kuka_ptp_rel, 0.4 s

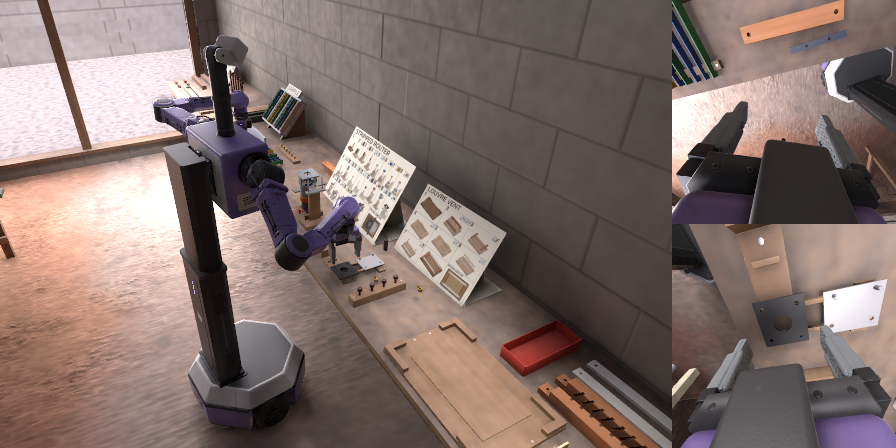R joints 145 120 14 133 21 110 94, 313 -352 89, -1 0 -100, 99 -16 -1, 94. L joints 71 112 109 120 -50 -106 11, 328 502 261, 0 0 -100, -53 -85 0, 94. Torso joints 809. Base. Camera -543 -1534 1131, 48 70 -52, 82 -57 -1

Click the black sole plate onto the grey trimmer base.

R: PTP_REL {A1 0.71, A2 0.38, A3 -1.87, A4 -1.12, A5 -0.49, A6 -1.40, A7 0.40}
L: PTP_REL {A1 0.00, A2 -0.02, A3 -0.03, A4 -0.06, A5 -0.02, A6 0.02, A7 -0.06}
